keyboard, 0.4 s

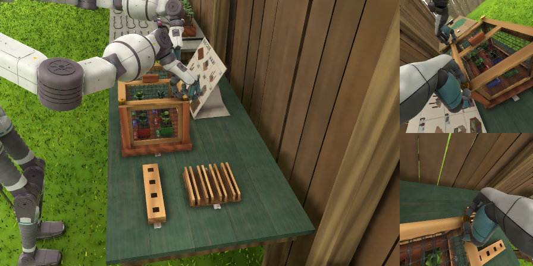R -34 692 1206, -2 100 2, 91 3 -42, 10, tips 23 37 132, 26 77 135, 9 56 78. L -100 692 1555, 1 100 -1, -17 1 99, 9, tips 25 -37 133, 26 -78 136, 9 -55 79. Base. Camera 939, 2 58 82, 100 -3 0

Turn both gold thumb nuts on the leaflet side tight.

R> a2 w2 e33 x4 thumb -2 -5 2 index -1 4 2 L> s2 e31 x9 thumb 0 4 1 index -1 -5 2 middle 0 0 -1
